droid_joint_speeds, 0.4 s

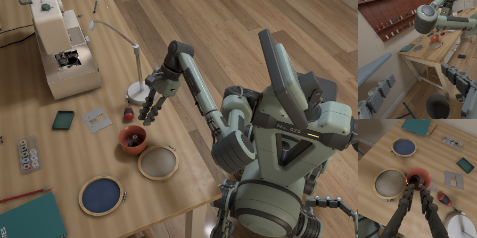R joints 115 -12 49 137 75 106 -99, 265 -463 108, 49 -30 -81, -53 -85 0, 17. L joints 58 40 -16 118 -70 76 -26, 460 47 164, 12 -95 -30, -97 -6 -22, 116. Torso joints 77. Camera 848 -110 913, -59 -24 -77, -37 93 -1

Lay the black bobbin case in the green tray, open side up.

[-0.18, 0.01, 0.22, 0.05, 0.30, -0.09, 0.09, 0.85, 0.00, 0.00, 0.00, 0.00, 0.00, 0.00, 0.00, 0.00, 0.000]
